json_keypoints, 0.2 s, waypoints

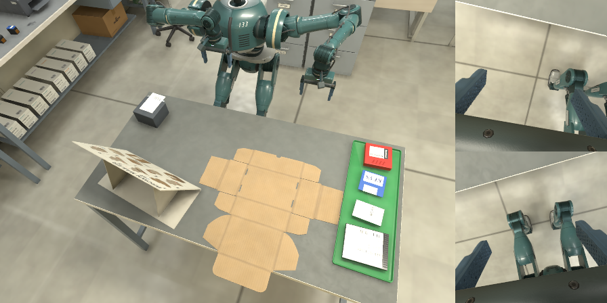R 352 18 210, 0 0 -100, 0 -100 0, 110. L 340 469 126, 0 0 -100, 0 -100 0, 110. Base. Camera 1289 534 1059, -49 -28 -83, -37 92 -9
{"right": {"points": [351.5, 18.1, 330.0, 351.6, 83.4, 210.2, 351.5, -46.6, 209.9]}, "left": {"points": [339.9, 468.5, 245.7, 340.2, 403.7, 125.6, 340.0, 533.7, 125.8]}, "base": [0.0, 0.0, 0.000]}

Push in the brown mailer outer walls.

{"right": {"points": [351.9, 18.9, 329.8, 351.9, 84.1, 209.9, 351.9, -45.9, 209.7]}, "left": {"points": [340.3, 469.1, 245.2, 340.5, 404.2, 125.1, 340.3, 534.2, 125.2]}, "base": [9.9, 11.8, 0.000]}
